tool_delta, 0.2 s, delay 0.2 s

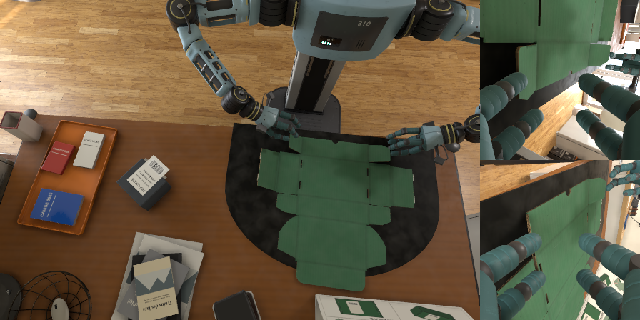R 154 904 427, 83 49 -26, 47 -87 -13, 30, tips 19 -23 131, 19 23 131, -19 23 131, -19 -21 129. L 482 907 381, -87 49 -1, -49 -87 1, 42, tips 19 23 131, 19 -35 132, -19 -23 132, -19 23 131. Base. Camera 980, -2 94 34, 100 2 0

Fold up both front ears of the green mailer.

R497480488506502501501t500500500i500500500m500500500r500503501 L503483489506499500480t500500500i500518499m500501500r500500500 B500500500
